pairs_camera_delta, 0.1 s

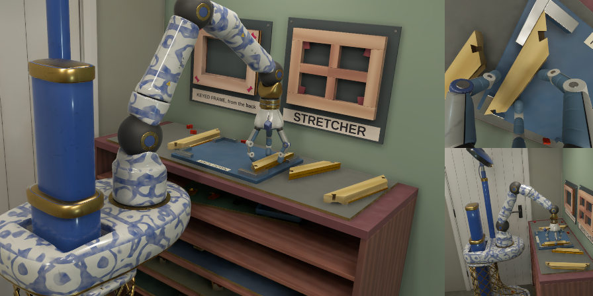R 139 24 1515, -1 96 27, -79 -17 58, 71, tips 0 -43 147, 39 22 147, -37 21 147. Base. Camera 519, 6 -95 -30

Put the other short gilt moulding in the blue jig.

position x=+6 y=-18 z=-6 rotation rx=+0.0 ry=+0.5 rz=+0.2 grip=+1 thumb thumb_x=+0 thumb_y=-1 thumb_z=+0 index index_x=-1 index_y=+0 index_z=+0 middle middle_x=-2 middle_y=+1 middle_z=+0 | base forward=+0 left=+0 turn_left=+0.0
